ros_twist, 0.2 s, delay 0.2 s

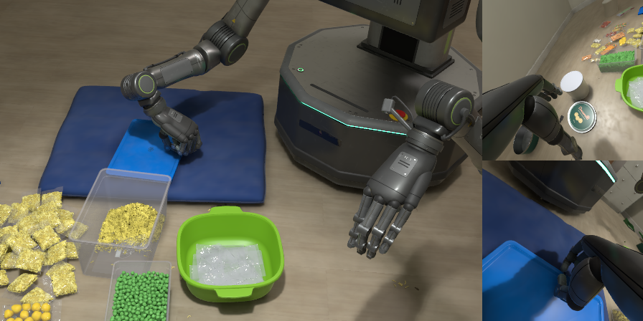R 498 -316 45, 2 -2 -100, -54 84 -2, 0, tips 21 41 128, 22 66 130, 8 52 77, -12 51 69, -25 49 62. L 659 380 356, 0 0 -100, -100 0 0, 114, tips 18 13 147, 25 -124 148, 5 -125 149, -15 -125 145, -33 -123 122. Camera 1468 729 1151, -60 -51 -62, -67 74 4

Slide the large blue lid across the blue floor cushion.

right_twist: {linear: {x: 0.000, y: -0.001, z: -0.007}, angular: {x: 0.00, y: 0.00, z: 0.00}}
right_gripper: {position: 0.000}
right_thumb: {thumb_x: 0.000, thumb_y: 0.000, thumb_z: 0.000}
right_index: {index_x: 0.000, index_y: 0.000, index_z: 0.000}
right_middle: {middle_x: 0.000, middle_y: 0.000, middle_z: 0.000}
right_ring: {ring_x: 0.000, ring_y: 0.000, ring_z: 0.000}
right_little: {little_x: 0.000, little_y: 0.000, little_z: 0.000}
left_twist: {linear: {x: 0.000, y: 0.000, z: 0.000}, angular: {x: 0.00, y: 0.00, z: 0.00}}
left_gripper: {position: 0.114}
left_thumb: {thumb_x: 0.000, thumb_y: 0.000, thumb_z: 0.000}
left_index: {index_x: 0.000, index_y: 0.000, index_z: 0.000}
left_middle: {middle_x: 0.000, middle_y: 0.000, middle_z: 0.000}
left_ring: {ring_x: 0.000, ring_y: 0.000, ring_z: 0.000}
left_little: {little_x: 0.000, little_y: 0.000, little_z: 0.000}
